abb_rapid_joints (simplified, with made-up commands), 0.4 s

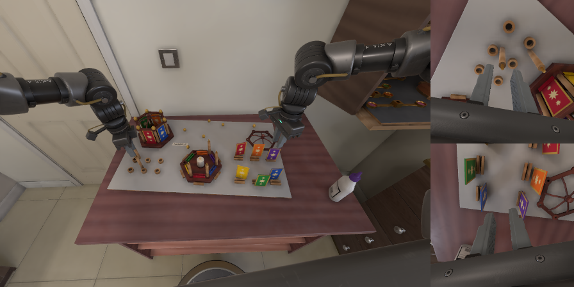R joints 113 39 -120 110 -70 11 -122, 501 -300 205, 0 0 -100, 99 16 0, 20. L joints 101 24 -121 81 -65 14 68, 597 256 138, 0 0 -100, 98 19 0, 26. Torso joints 832. Base. Camera 128 -12 664, 65 -10 -75, -15 -99 0
T_ROB_R: MoveAbsJ [112.8,39.2,-120.1,109.6,-69.7,11.5,-121.6], v10, fine, tool0;
T_ROB_R: g_MoveTo 20.2;
T_ROB_L: MoveAbsJ [101.2,24.5,-121.2,81.3,-65.4,13.9,67.8], v10, fine, tool0;
T_ROB_L: g_MoveTo 26.0;
Set_torso [832.3];
Set_base [0.0,0.0,0.0];

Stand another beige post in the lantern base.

T_ROB_R: MoveAbsJ [112.7,39.2,-120.1,109.5,-69.7,11.5,-121.7], v10, fine, tool0;
T_ROB_L: MoveAbsJ [99.1,24.0,-121.4,80.1,-64.2,12.7,67.5], v30, fine, tool0;
